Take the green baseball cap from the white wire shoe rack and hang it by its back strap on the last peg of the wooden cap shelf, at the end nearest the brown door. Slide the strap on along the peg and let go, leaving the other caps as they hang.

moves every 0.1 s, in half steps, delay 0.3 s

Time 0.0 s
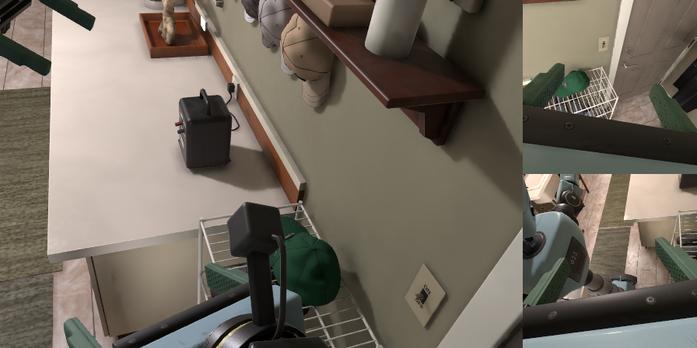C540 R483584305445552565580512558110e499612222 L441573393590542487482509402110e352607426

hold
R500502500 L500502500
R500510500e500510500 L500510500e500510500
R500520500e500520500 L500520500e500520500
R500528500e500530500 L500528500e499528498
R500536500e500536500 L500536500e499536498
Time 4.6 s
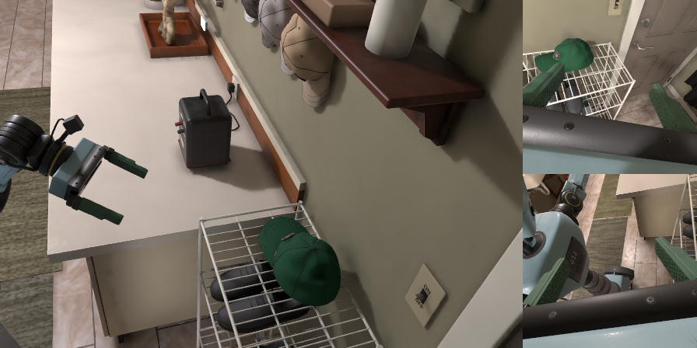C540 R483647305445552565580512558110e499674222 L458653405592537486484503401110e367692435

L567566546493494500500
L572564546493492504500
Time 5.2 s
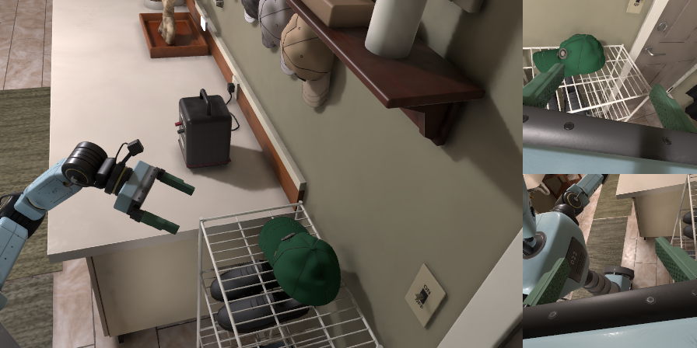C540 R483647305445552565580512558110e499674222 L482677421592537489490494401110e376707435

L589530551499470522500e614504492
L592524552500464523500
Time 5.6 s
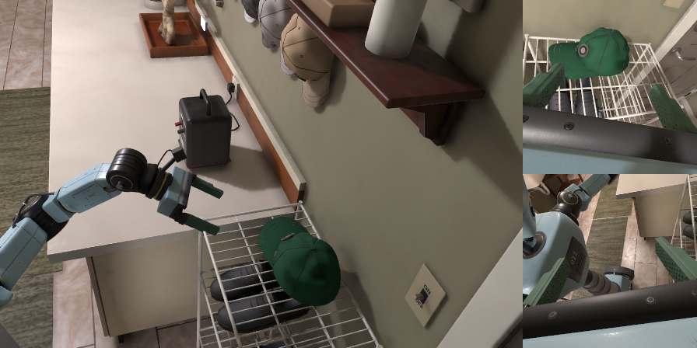C540 R483647305445552565580512558110e499674222 L501685432586551505510493401110e395708435

L590524553501450521500
L586524551501452518500
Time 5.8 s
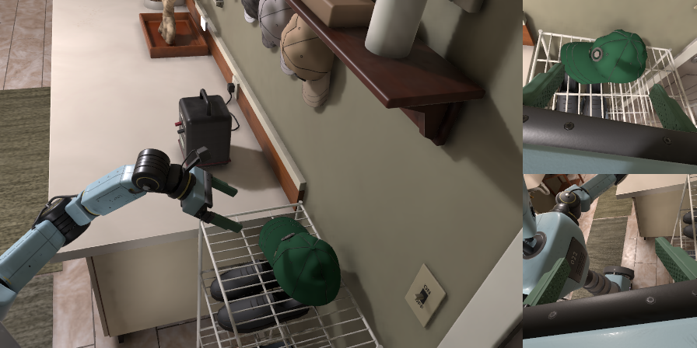C540 R483647305445552565580512558110e499674222 L508687435582556514520494402110e408706432

L581524549501458513500
L562520545500468507500
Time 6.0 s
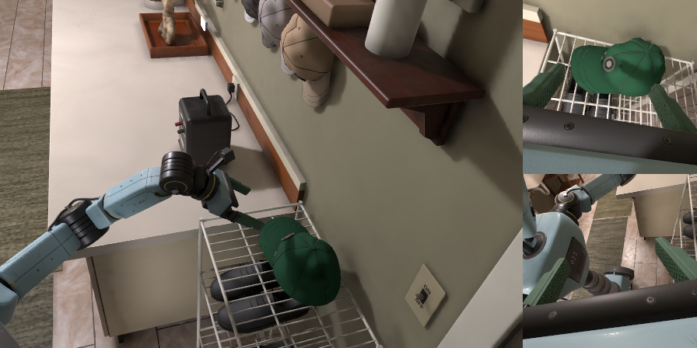C540 R483647305445552565580512558110e499674222 L521691442571564530541497409110e420703428

L544512534500478504500
L522504522501488502500
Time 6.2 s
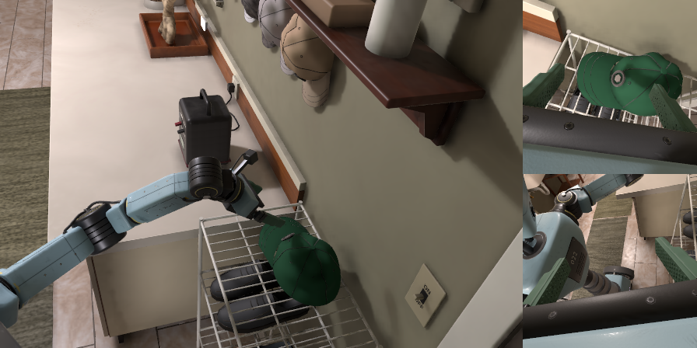C540 R483647305445552565580512558110e499674222 L527693446564567537551499414110e430700422

hold
L498498504499498498500
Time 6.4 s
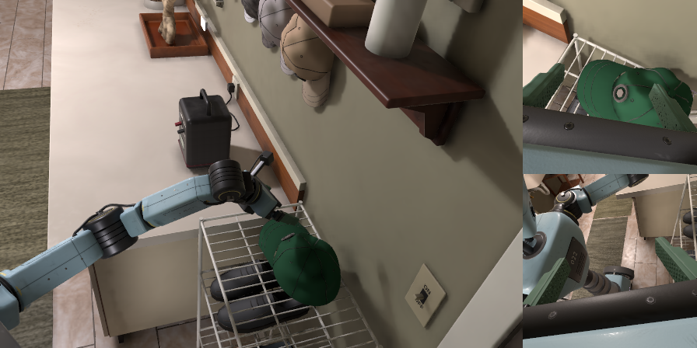C540 R483647305445552565580512558110e499674222 L532695449560568542558500418110e436697418

L498498501
L501500502
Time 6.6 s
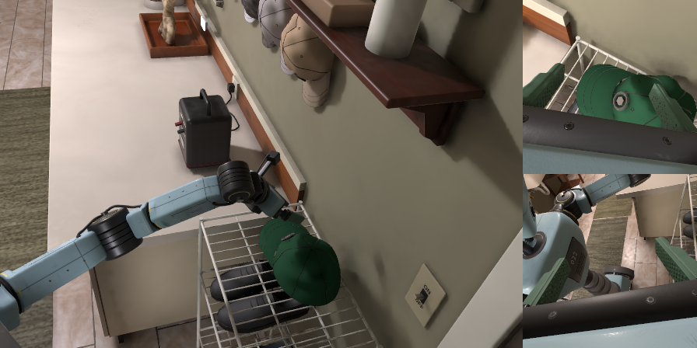C540 R483647305445552565580512558110e499674222 L533695450559568544559501419110e437696418

L512506509
L525516518
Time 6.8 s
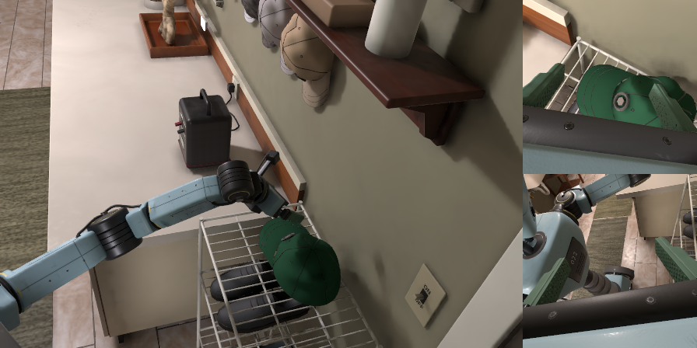C540 R483647305445552565580512558110e499674222 L533695450559568544559500420110e437696418

L539528530502500499500
L549534538502500496500
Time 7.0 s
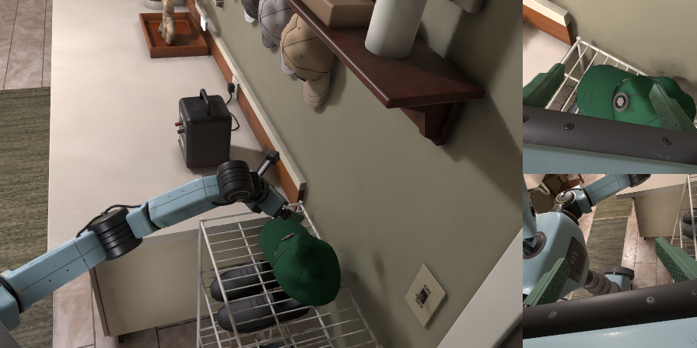C540 R483647305445552565580512558110e499674222 L534696451559568543559500420110e438696417

L546544533
L533548524
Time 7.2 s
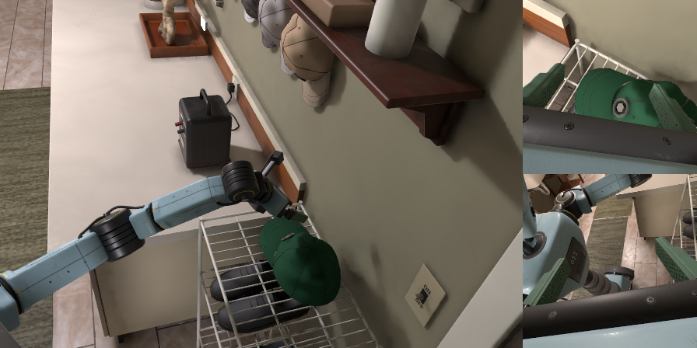C540 R483647305445552565580512558110e499674222 L540700455559568544559500419110e440695415

L514546508e503506498
L498540492
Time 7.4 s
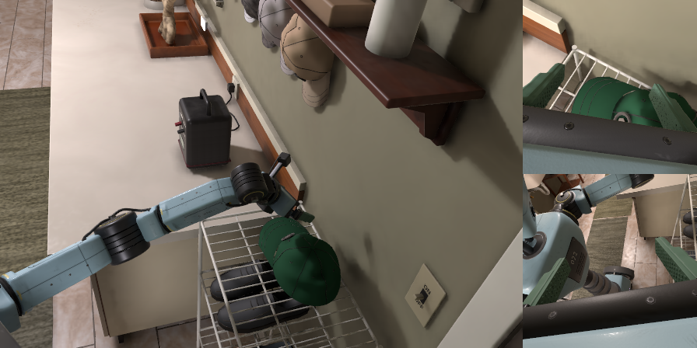C540 R483647305445552565580512558110e499674222 L543703457560567544559500419110e444693411

L482528478
L475512466
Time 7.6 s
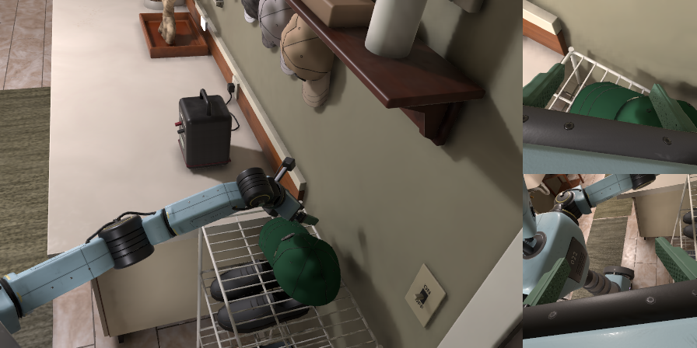C540 R483647305445552565580512558110e499674222 L545708458560567544559500419110e445693410

L464502459
L452504454
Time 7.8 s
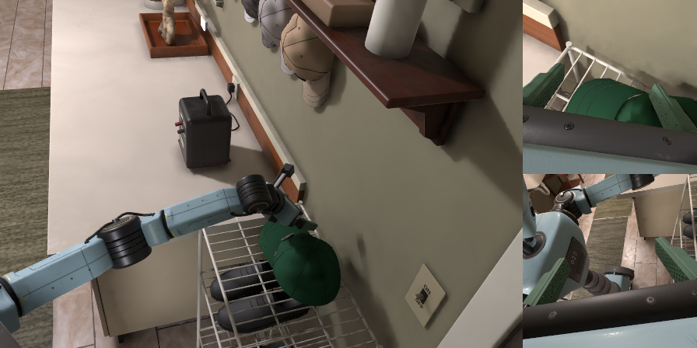C540 R483647305445552565580512558110e499674222 L544711456560567544559500420110e442697413

L446506453
L445506451
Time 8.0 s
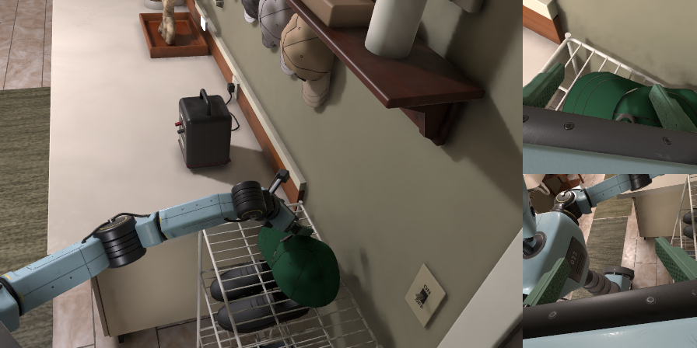C540 R483647305445552565580512558110e499674222 L539711451560566545560500420110e438701417

L445506451499502505500
L446508453
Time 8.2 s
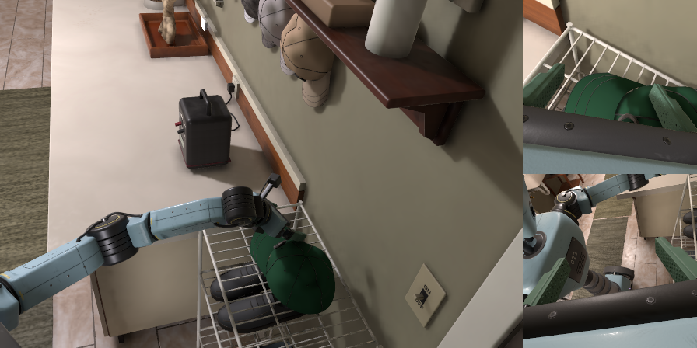C540 R483647305445552565580512558110e499674222 L533711446561565545560499420110e432704420

L455508460
L465508470
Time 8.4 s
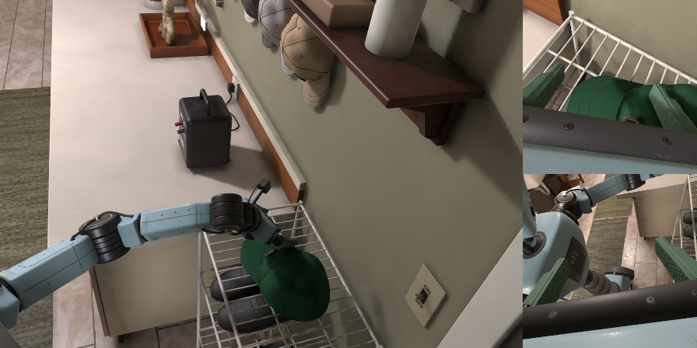C540 R483647305445552565580512558110e499674222 L528711442561566545560499420110e427706423

L481508484
L492508495
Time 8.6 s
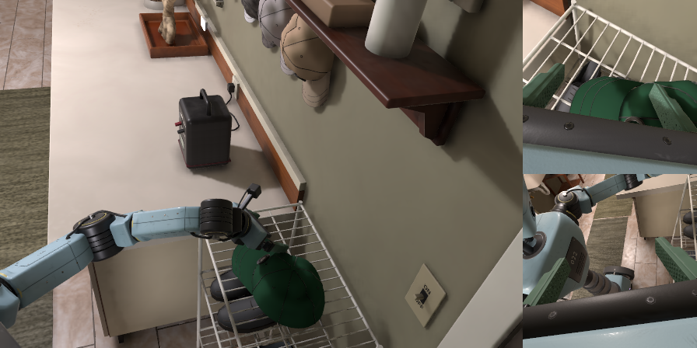C540 R483647305445552565580512558110e499674222 L523711438561566545560499420110e424708425

hold
hold
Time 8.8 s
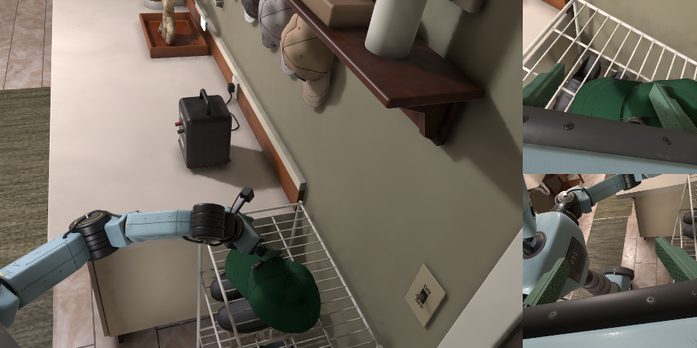C540 R483647305445552565580512558110e499674222 L521711436561566545560499420110e422708426

L491492512
L481478523498502501500
L463462532485506490500
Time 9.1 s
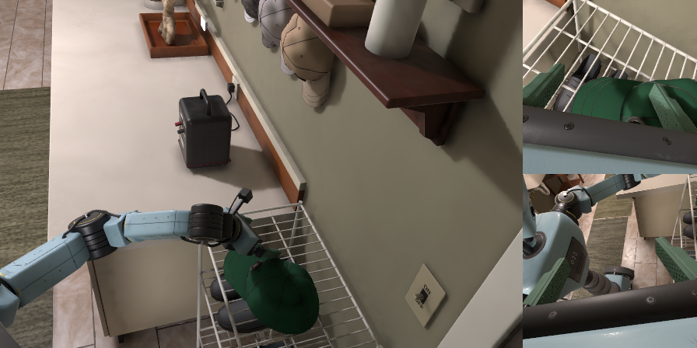C540 R483647305445552565580512558110e499674222 L521711436561566544560499420110e422708426

L449454531473512479500
L436448534468518470500
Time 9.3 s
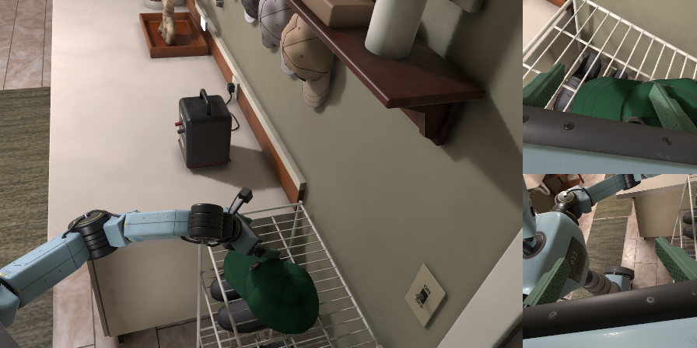C540 R483647305445552565580512558110e499674222 L520710437560567544560499420110e420707427

L432446534470522466500e392502530
L428444532471522464500
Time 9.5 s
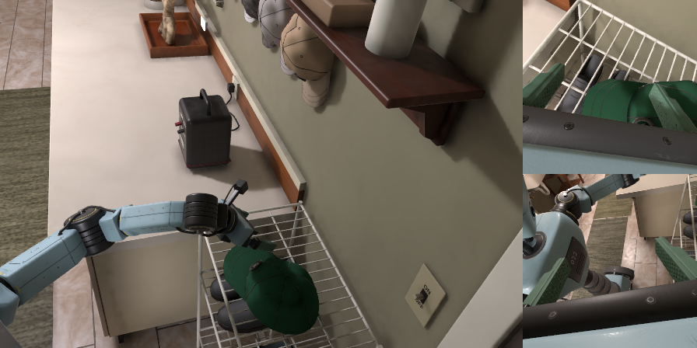C540 R483647305445552565580512558110e499674222 L515705440565566538557491418110e413707430

L429444529468522463500
L433448529465524465500
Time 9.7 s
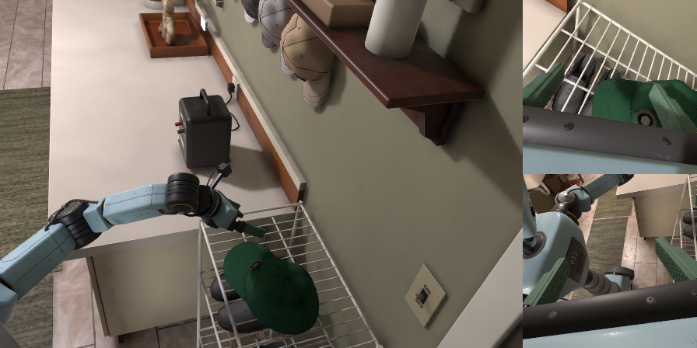C540 R483647305445552565580512558110e499674222 L506698445577560522546471416110e401707434

L443458525460526468500e423494500
L459474518453524472500e460512496
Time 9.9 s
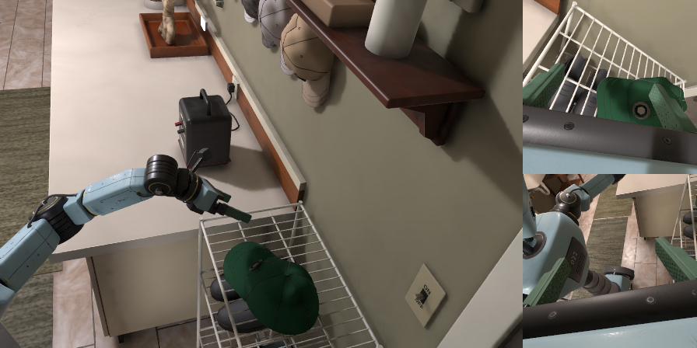C540 R483647305445552565580512558110e499674222 L500694447584553512538460416110e389706436

L478494506450522479500e496536493
L501518495446520488500e525548492
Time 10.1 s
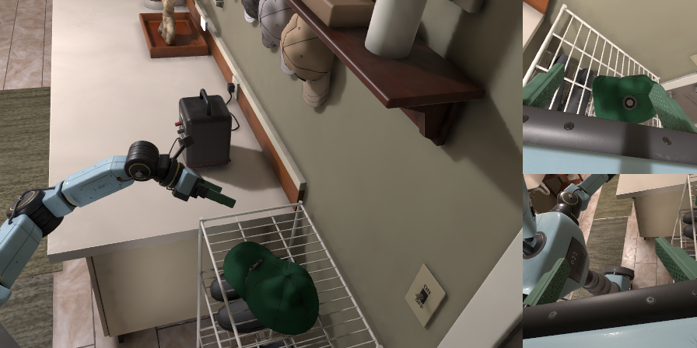C540 R483647305445552565580512558110e499674222 L492688451592539494520441422110e380704436

L521538485444518496500
L535548477442516505500
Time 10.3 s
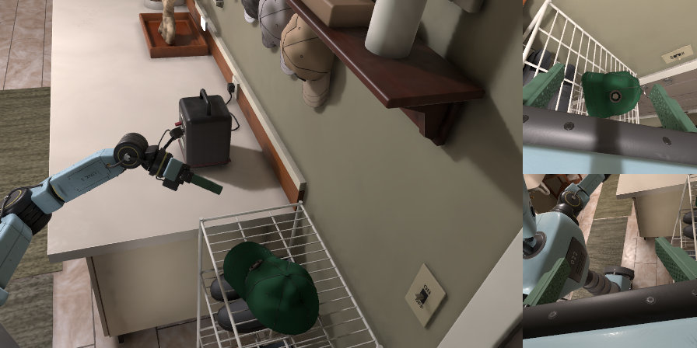C540 R483647305445552565580512558110e499674222 L489687452594529480508426433110e378708435

L537552473443516511500
L528544476447518516500
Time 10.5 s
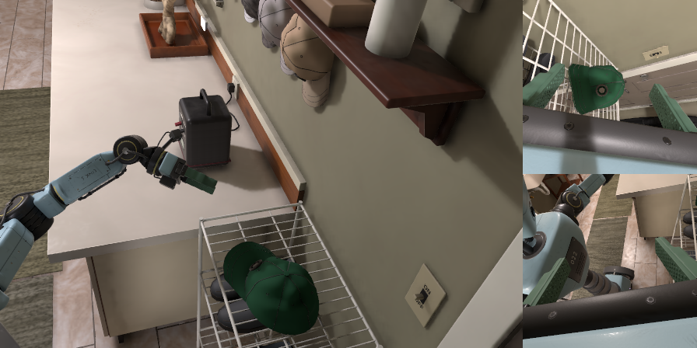C540 R483647305445552565580512558110e499674222 L490689451593523471503417445110e383713434

L516536481452520517500
L508536486465514512500
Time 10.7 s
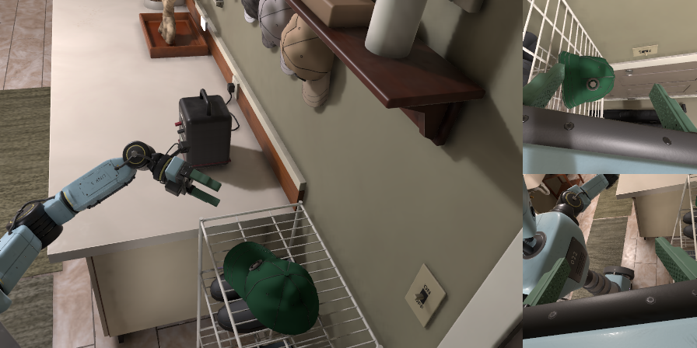C540 R483647305445552565580512558110e499674222 L494695448590518461503407464110e388717433

L505538492483508506500
L501526497
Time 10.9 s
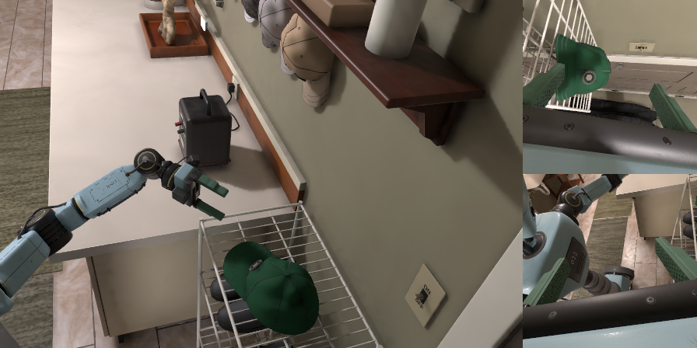C540 R483647305445552565580512558110e499674222 L496699446586514451506402482110e394719432

hold
hold
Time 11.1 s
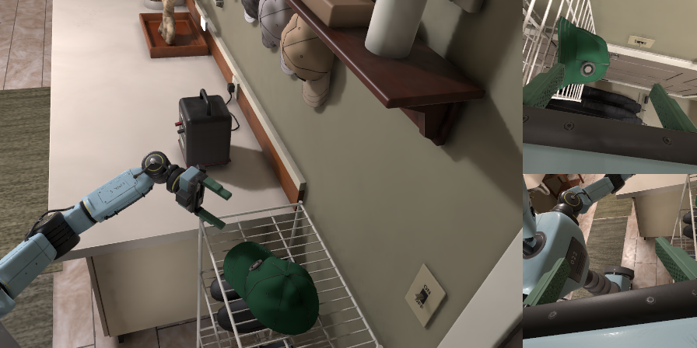C540 R483647305445552565580512558110e499674222 L497704444583511445509401494110e395721431

hold
L507510496
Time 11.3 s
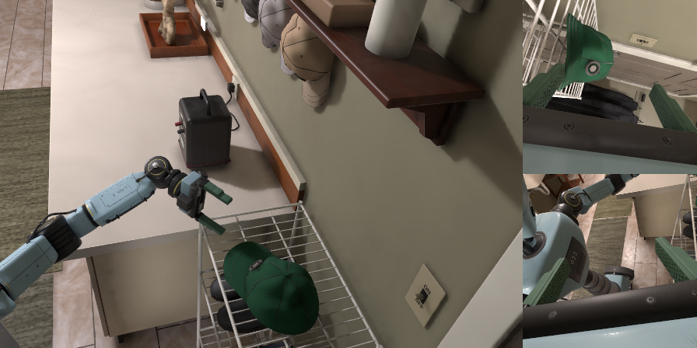C540 R483647305445552565580512558110e499674222 L497705444582511445509401494110e395721431

L515520491
L523530484
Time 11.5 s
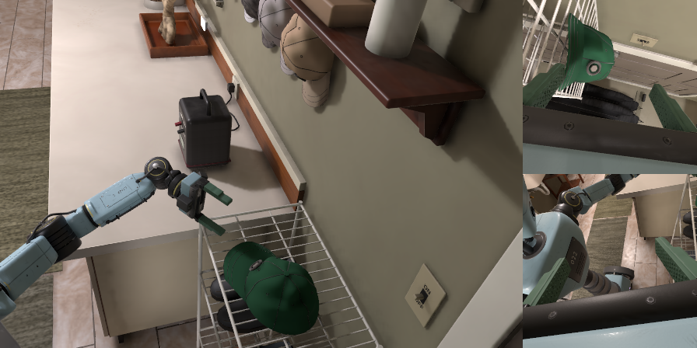C540 R483647305445552565580512558110e499674222 L497705444583511445509401494110e395721431

L528532481
L532524476
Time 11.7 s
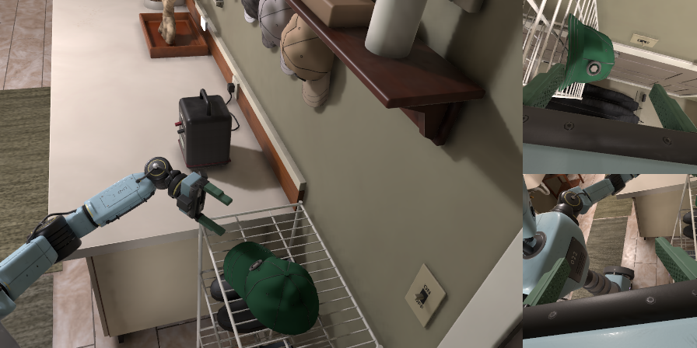C540 R483647305445552565580512558110e499674222 L498707443583511445509401494110e396722430

L535510472
L537500468
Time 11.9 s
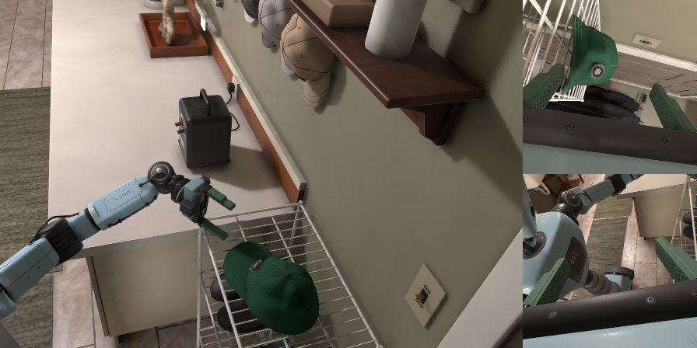C540 R483647305445552565580512558110e499674222 L501710441583511445509401494110e398724429

L534500468
L530500473
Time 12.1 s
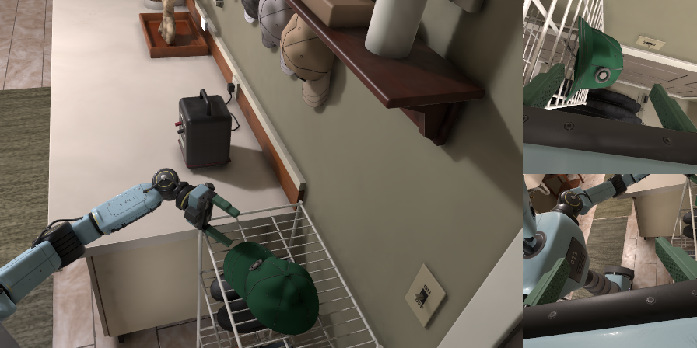C540 R483647305445552565580512558110e499674222 L504712439583511445509401494110e400725428

L523500479
L511500491
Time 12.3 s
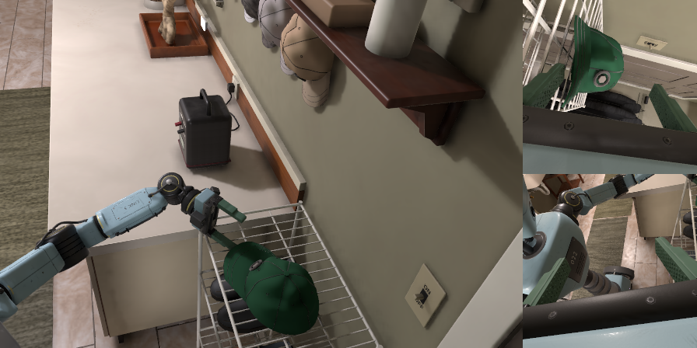C540 R483647305445552565580512558110e499674222 L508712435583512445510401494110e402725428

hold
L500500500
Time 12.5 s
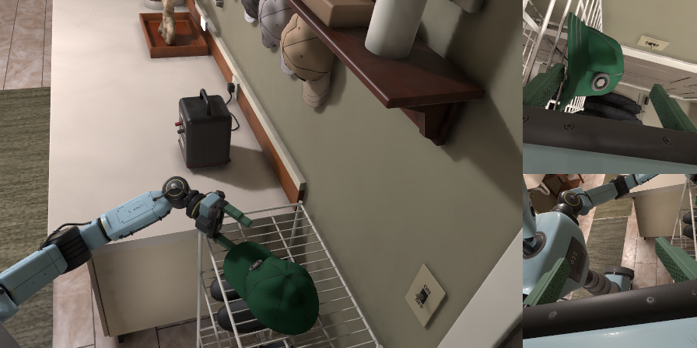C540 R483647305445552565580512558110e499674222 L512712432582512445510401494110e404726427

hold
L500500500500500500460
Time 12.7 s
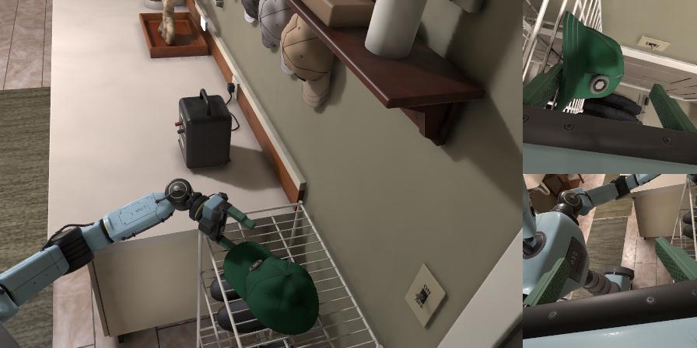C540 R483647305445552565580512558110e499674222 L512712432583512445510401494110e404726427

L500500500500500500460
L500500500500498500460
L500500500500498500460
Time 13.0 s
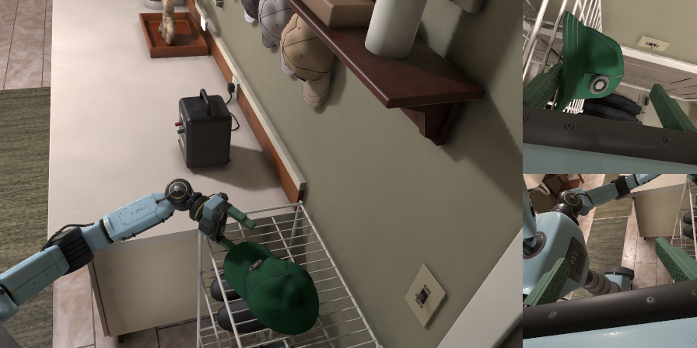C540 R483647305445552565580512558110e499674222 L512712432583512445510401494108e404726427

L500500500500500500460
L500500500500500500460
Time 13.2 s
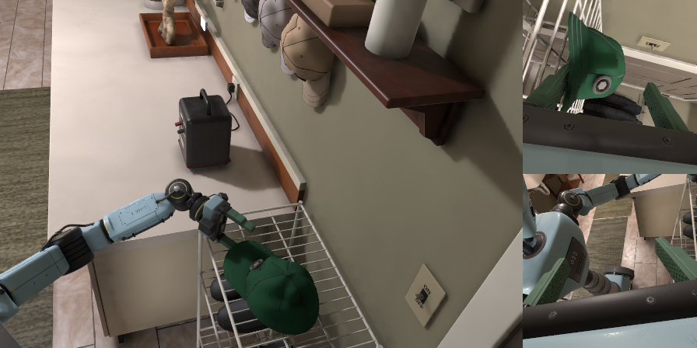C540 R483647305445552565580512558110e499674222 L512712432583512445510401494079e404726427

L500500500500500500460
L500500500500500500472
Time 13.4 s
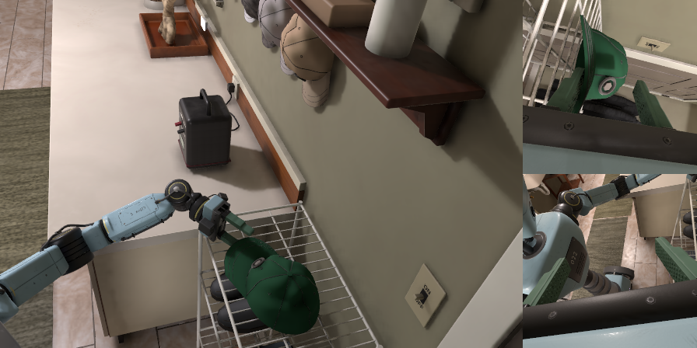C540 R483647305445552565580512558110e499674222 L512712432583512445510401494043e404726427

hold
hold
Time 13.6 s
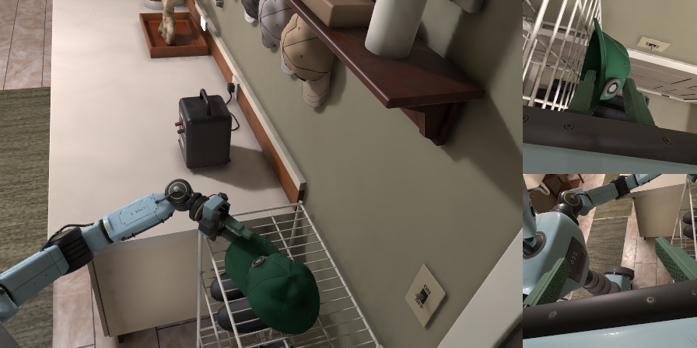C540 R483647305445552565580512558110e499674222 L512712432583512445510401494014e404726427

hold
hold
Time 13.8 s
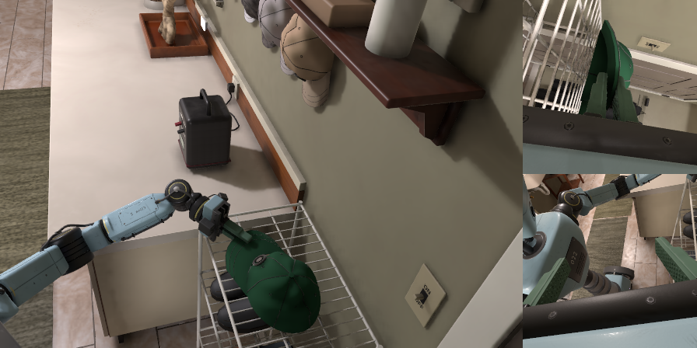C540 R483647305445552565580512558110e499674222 L512712432583512445510401493008e404726427

L500478500497498495500
L503456498495496491500
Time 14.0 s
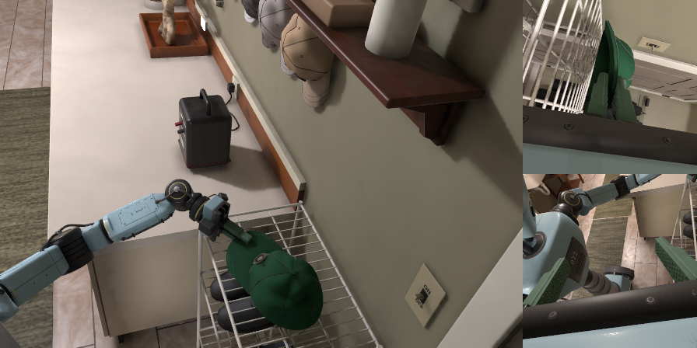C540 R483647305445552565580512558110e499674222 L512712432583512445510401493007e404726427

L506432494492492484500
L509416488489488478500
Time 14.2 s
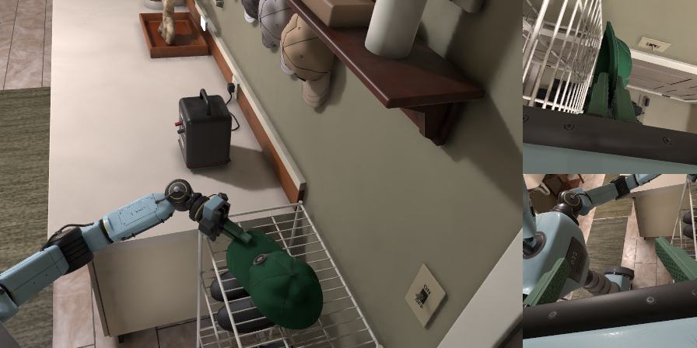C540 R483647305445552565580512558110e499674222 L513711432583511446509401494006e404726427

L511414479486488473500e505518490
L513422476482488471500e512528481
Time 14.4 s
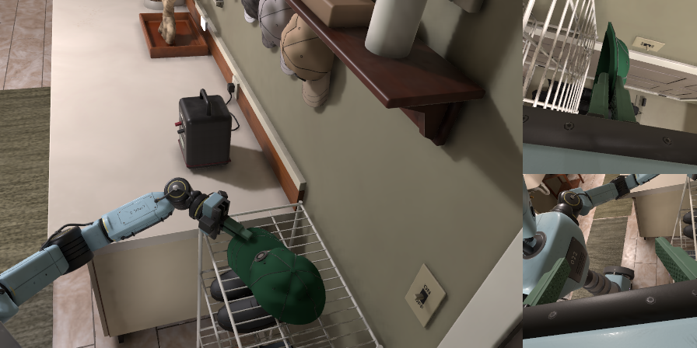C540 R483647305445552565580512558110e499674222 L513706431584507447506400496005e404725427

L514430473480488470500e516534476
L513432471480488470500e518532475
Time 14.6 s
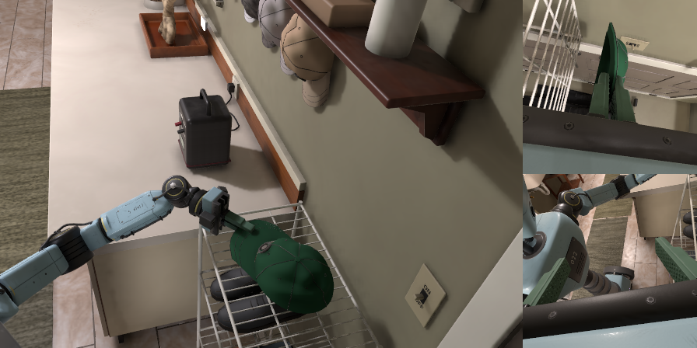C540 R483647305445552565580512558110e499674222 L514696430587498451497400500005e404727427

L511434468479486473500
L506432468479484473500
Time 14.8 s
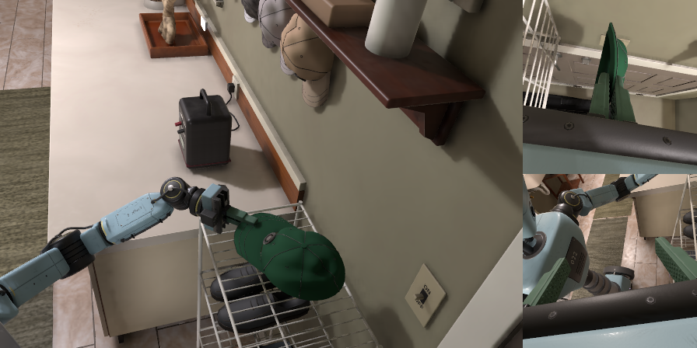C540 R483647305445552565580512558110e499674222 L516689427589485456486401506005e405730424

L502432468479480477500
L499434471480478482500
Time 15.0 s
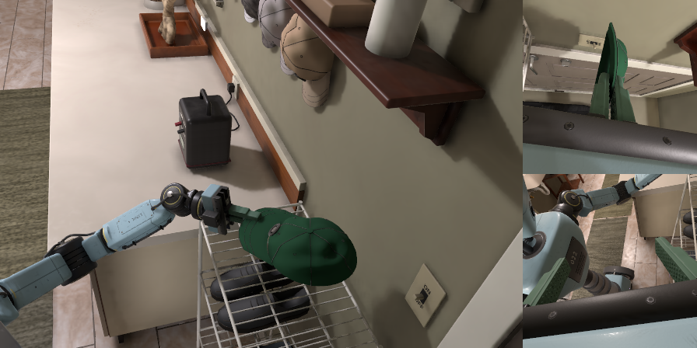C540 R483647305445552565580512558110e499674222 L517680423588470464473405514005e407733422

L495446480486482488500
L492468486493490492500
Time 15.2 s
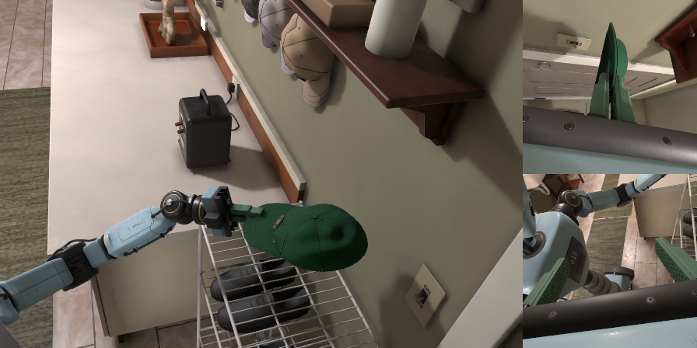C540 R483647305445552565580512558110e499674222 L518673420588460473464409519005e408734421

L495470480499496494500
L496474481498494497500e468398547
